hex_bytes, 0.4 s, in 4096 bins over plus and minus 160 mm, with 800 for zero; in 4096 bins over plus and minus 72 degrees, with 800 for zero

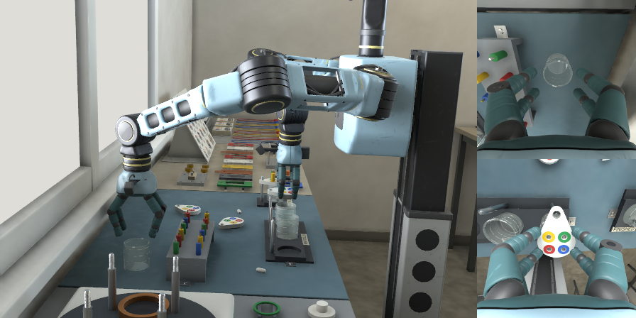R 146 403 1433, 0 99 10, 1 -10 99, 42, tips 19 -29 130, 19 29 131, -19 30 131, -19 -30 131. L -208 418 1136, 0 100 0, -100 0 3, 57, tips 19 37 131, 19 -36 131, -19 -36 131, -19 37 131. Base. Camera 1313, 1 22 98, 100 -3 0

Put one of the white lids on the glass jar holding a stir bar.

8027ED8B48017F17F0C0E8008008008008008008008008008008008008008008008008008007C8800800800800800800800800800800800800800800800
